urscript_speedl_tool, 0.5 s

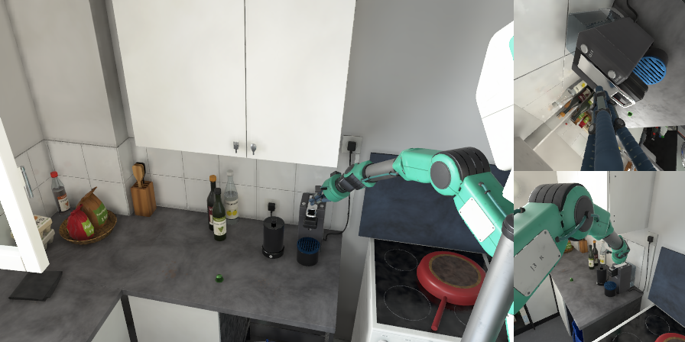R 244 1007 1476, -46 73 50, 72 64 -27, 2. Camera 1284, 0 50 87, 100 0 0

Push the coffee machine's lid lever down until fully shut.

speedl(in_tool([-0.007, 0.010, 0.008, -0.02, -0.01, 0.00]), a=5)
rq_move(255)
